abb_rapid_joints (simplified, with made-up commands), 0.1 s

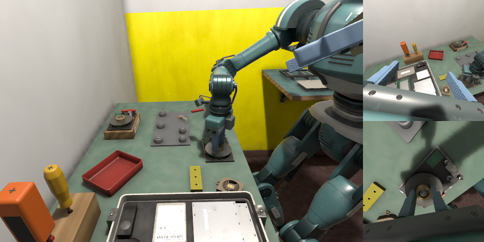R joints 55 16 -69 94 -123 100 114, 424 -22 35, 0 1 -100, -71 -71 -1, 33. L joints 16 85 14 136 -98 58 6, 430 268 381, 81 -36 -46, -53 -78 -33, 110. Torso joints 388. Base. Camera 657 532 461, -17 -86 -49, -98 22 -3
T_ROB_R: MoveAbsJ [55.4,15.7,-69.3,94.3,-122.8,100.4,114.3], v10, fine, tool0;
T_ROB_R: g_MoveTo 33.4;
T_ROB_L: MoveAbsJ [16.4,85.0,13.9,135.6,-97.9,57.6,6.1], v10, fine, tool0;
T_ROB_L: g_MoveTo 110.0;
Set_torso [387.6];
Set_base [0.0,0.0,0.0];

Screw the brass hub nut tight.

T_ROB_R: MoveAbsJ [51.0,14.3,-65.7,93.2,-127.4,101.9,140.0], v200, fine, tool0;
T_ROB_R: g_MoveTo 0.0;
T_ROB_L: MoveAbsJ [16.6,86.2,13.1,135.1,-97.6,56.4,6.1], v50, fine, tool0;
Set_torso [386.8];
